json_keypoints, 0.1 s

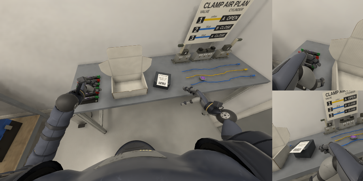R 402 -360 928, 46 68 -57, 88 -45 18, 96, tips 15 -12 123, 21 106 124, 4 106 125, -13 107 122, -28 104 102. L 500 190 986, 43 -53 -73, -80 -59 -5, 37, tips 15 -20 124, 24 -71 126, 6 -74 125, -10 -40 67, -21 -39 60. Camera 122 -9 1435, 58 -7 -81, -12 -99 0
{"right": {"points": [346.8, -441.6, 995.9, 351.4, -334.1, 917.2, 453.1, -385.8, 938.0], "thumb": [14.9, -12.0, 123.1], "index": [21.1, 105.6, 124.2], "middle": [3.9, 106.3, 125.3], "ring": [-12.5, 106.7, 121.6], "little": [-28.1, 104.4, 102.2]}, "left": {"points": [448.0, 253.1, 1074.1, 476.7, 173.0, 984.8, 522.8, 207.1, 987.4], "thumb": [15.2, -19.8, 124.4], "index": [23.9, -70.9, 125.8], "middle": [6.1, -73.6, 125.4], "ring": [-10.1, -39.8, 66.6], "little": [-21.2, -39.4, 59.8]}}

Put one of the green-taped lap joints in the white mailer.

{"right": {"points": [346.6, -441.3, 996.0, 351.4, -333.9, 917.2, 453.0, -385.7, 938.1]}, "left": {"points": [466.6, 270.1, 1072.2, 489.2, 195.2, 978.8, 525.5, 216.5, 980.0], "thumb": [15.2, -28.8, 124.4], "index": [23.9, -63.2, 125.8], "middle": [6.0, -66.6, 125.4], "ring": [-10.1, -39.8, 66.3], "little": [-20.9, -39.5, 59.8]}}
